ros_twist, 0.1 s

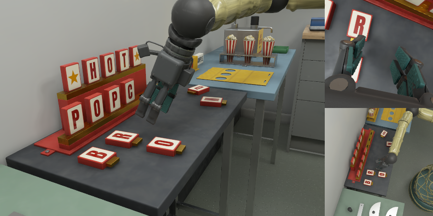R 675 290 76, 41 8 -91, 24 -97 2, 61. Camera 254 782 320, 59 -73 -35, -78 -62 -2

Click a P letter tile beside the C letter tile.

twist: {linear: {x: -0.082, y: 0.063, z: -0.010}, angular: {x: -0.14, y: 0.65, z: 0.05}}
gripper: {position: 0.061}
